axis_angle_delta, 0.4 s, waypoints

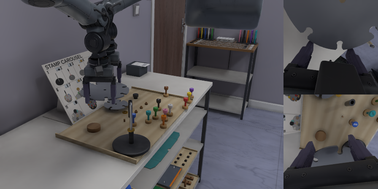R 448 -150 1038, 1 -2 -100, -95 -31 0, 82. L 387 39 1037, 0 2 -100, -95 -31 -1, 82. Base. Camera -46 821 1420, 31 -87 -38, -94 -34 0

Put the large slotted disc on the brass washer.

right position: -6.4 3.0 2.0; rotation: 0.81 0.51 0.28 1.2; gripper: 8.2
left position: -5.7 1.1 2.0; rotation: -0.96 -0.16 0.21 1.2; gripper: 8.2
base: 0.1 0.0 0.0
